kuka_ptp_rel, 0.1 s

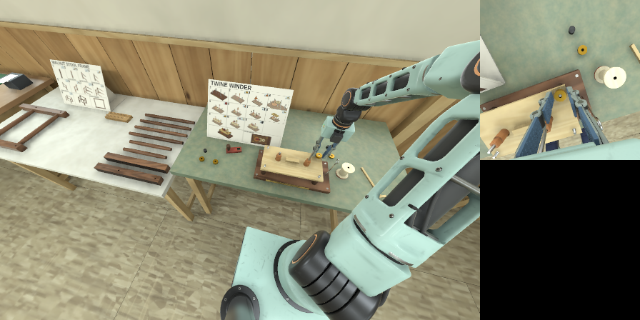R joints 31 37 29 104 -24 45 -168, 517 -78 108, 1 0 -100, -4 -100 0, 34. Torso joints 386. Base. Camera -11 155 692, 55 16 -82, 27 -96 0

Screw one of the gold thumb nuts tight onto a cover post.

PTP_REL {A1 0.16, A2 0.08, A3 0.07, A4 -0.14, A5 0.00, A6 0.21, A7 -0.49}
GRIP(16.3)
